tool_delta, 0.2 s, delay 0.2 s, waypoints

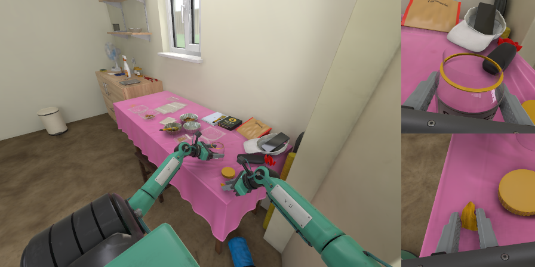R 118 602 512, -59 69 41, 56 -1 83, 23. L 94 559 714, 88 30 37, 39 0 -92, 79. Camera 618, 0 53 85, 100 0 0

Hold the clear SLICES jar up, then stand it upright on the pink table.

R508501493501500501498 L508500497500499500497
